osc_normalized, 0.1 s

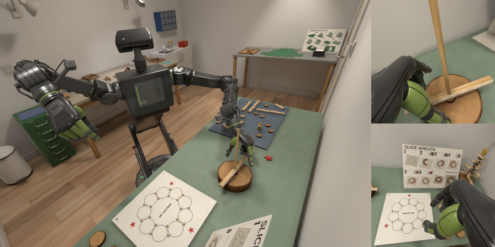R 521 -299 378, 1 43 -90, 100 0 1, 18, tips 15 23 124, 15 70 125, 6 43 75, -10 40 66, -21 39 60. L 644 187 103, 22 -38 -90, -94 -32 -10, 70, tips 15 12 123, 15 -101 125, 6 -43 74, -10 -40 66, -21 -39 59. Base. Camera 1044 -236 671, -76 35 -55, 47 88 -9

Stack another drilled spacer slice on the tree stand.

[0.000, 0.000, 0.000, 0.000, 0.000, 0.000, 0.63, 0.000, 0.000, 0.000, 0.000, 0.000, 0.000, 0.000, 0.000, 0.000, 0.000, 0.000, 0.000, 0.000, 0.000, 0.000, -0.022, 0.006, -0.001, 0.000, 0.001, -0.014, -0.37, 0.000, -0.050, 0.003, -0.003, 0.048, 0.005, 0.000, 0.000, 0.000, 0.000, 0.000, 0.000, 0.000, 0.000, 0.000, 0.000, 0.000, 0.000]
